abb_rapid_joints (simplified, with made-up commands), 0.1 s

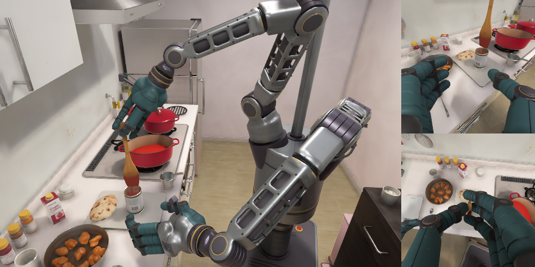R joints 119 -46 59 122 36 32 86, 476 -642 1267, 23 -55 -80, -93 -38 -1, 0, tips 0 -13 231, 37 0 231, 0 16 235, -37 -1 231. L joints -20 75 3 61 55 67 -31, 660 -452 1046, -38 -86 -34, -92 40 0, 105, tips 0 68 232, 37 -65 234, 0 -65 234, -37 -65 235. Torso joints 117. Camera 1234 -70 1763, -82 -29 -49, -33 94 0
T_ROB_R: MoveAbsJ [118.7,-46.5,59.4,121.6,35.8,31.8,85.6], v10, fine, tool0;
T_ROB_R: g_MoveTo 0.3;
T_ROB_R: Set_thumb [0.0,-13.1,230.6];
T_ROB_R: Set_index [36.8,-0.3,230.7];
T_ROB_R: Set_middle [0.0,15.5,234.9];
T_ROB_R: Set_ring [-36.8,-1.0,230.7];
T_ROB_L: MoveAbsJ [-19.7,75.0,3.2,61.1,54.8,66.7,-31.4], v10, fine, tool0;
T_ROB_L: g_MoveTo 104.9;
T_ROB_L: Set_thumb [0.0,68.4,231.9];
T_ROB_L: Set_index [36.8,-64.8,234.4];
T_ROB_L: Set_middle [0.0,-64.8,234.5];
T_ROB_L: Set_ring [-36.8,-64.9,234.7];
Set_torso [117.1];

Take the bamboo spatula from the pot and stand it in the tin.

T_ROB_R: MoveAbsJ [119.5,-45.8,61.2,122.6,36.3,29.5,85.4], v80, fine, tool0;
T_ROB_R: g_MoveTo 0.0;
T_ROB_R: Set_thumb [0.0,-4.6,227.2];
T_ROB_R: Set_index [36.9,-0.3,230.7];
T_ROB_R: Set_middle [0.0,-3.8,226.4];
T_ROB_R: Set_ring [-36.9,-0.6,230.8];
T_ROB_L: Set_thumb [0.0,67.9,231.9];
T_ROB_L: Set_index [36.9,-65.4,234.4];
T_ROB_L: Set_middle [0.0,-65.2,234.5];
T_ROB_L: Set_ring [-36.9,-65.1,234.7];
